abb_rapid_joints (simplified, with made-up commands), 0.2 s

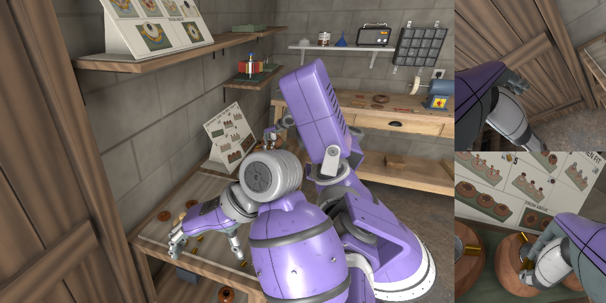R joints 138 123 -91 124 67 -77 39, 306 -550 965, 0 1 -100, 77 -63 0, 7, tips 15 32 124, 15 63 125, 6 45 63, -10 43 56. L joints 144 80 -53 114 97 -112 35, 369 350 1203, 0 0 -100, -100 0 0, 96, tips 15 12 123, 21 -106 124, 4 -106 125, -13 -107 122. Torso joints 360. Base. Camera 258 654 1592, 20 -85 -49, -98 -22 -2
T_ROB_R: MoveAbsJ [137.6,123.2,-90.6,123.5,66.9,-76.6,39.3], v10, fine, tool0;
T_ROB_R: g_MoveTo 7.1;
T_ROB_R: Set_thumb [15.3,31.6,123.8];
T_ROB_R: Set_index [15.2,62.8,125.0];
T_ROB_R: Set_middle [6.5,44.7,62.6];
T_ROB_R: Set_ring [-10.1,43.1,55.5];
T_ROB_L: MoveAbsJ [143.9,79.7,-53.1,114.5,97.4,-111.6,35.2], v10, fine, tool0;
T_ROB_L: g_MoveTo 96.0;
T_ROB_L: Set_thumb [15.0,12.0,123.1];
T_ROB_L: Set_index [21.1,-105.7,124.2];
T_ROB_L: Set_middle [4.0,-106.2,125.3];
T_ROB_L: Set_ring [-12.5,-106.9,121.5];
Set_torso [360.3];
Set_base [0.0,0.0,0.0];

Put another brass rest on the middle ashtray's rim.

T_ROB_R: MoveAbsJ [137.0,124.2,-91.0,122.1,66.3,-75.3,38.1], v80, fine, tool0;
T_ROB_R: g_MoveTo 0.0;
T_ROB_R: Set_thumb [16.2,42.4,120.8];
T_ROB_R: Set_index [16.4,53.8,122.6];
T_ROB_R: Set_middle [6.5,44.8,62.6];
T_ROB_R: Set_ring [-10.0,43.2,55.5];
Set_base [-0.1,0.0,0.0];
